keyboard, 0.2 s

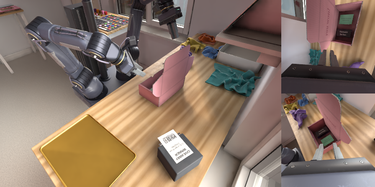R -11 396 569, 63 72 30, 31 12 -94, 30. L 164 323 764, 31 86 -41, -62 51 60, 11. Base. Camera 606, -2 68 73, 100 3 0

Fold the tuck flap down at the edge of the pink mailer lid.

R> d12 r9 s27 q13 l7 L> a22 r14 s35 k2 q1 l5 x11
